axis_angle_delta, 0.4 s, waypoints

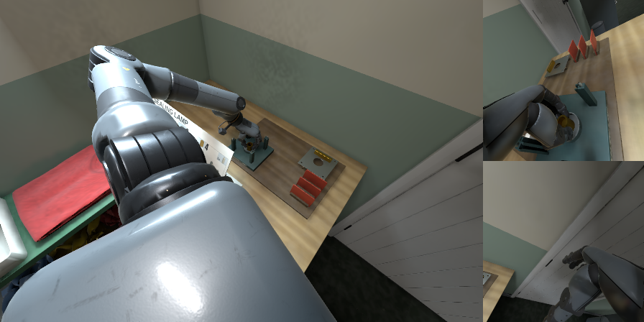R 602 1 561, 0 0 -100, 100 0 0, 96, tips 17 -13 122, 29 106 123, 6 107 125, -18 107 121. L 393 502 57, 0 0 -100, -82 57 1, 17, tips 17 -31 123, 25 -64 124, 6 -65 124, -13 -40 64. Base. Head 59 55. Camera 87 62 697, 30 49 -82, 86 -51 0

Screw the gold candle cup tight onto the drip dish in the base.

right position: 0.0 0.0 0.0
left position: 0.0 0.1 0.1; rotation: 0.00 0.01 -1.00 46.1; gripper: 0.2; thumb: 0.3 -2.6 -1.0; index: -0.1 1.4 -0.5; middle: 0.0 1.4 -0.6; ring: 0.0 0.0 -0.5
base: 0.0 0.0 0.0
head: 0.0 -0.1
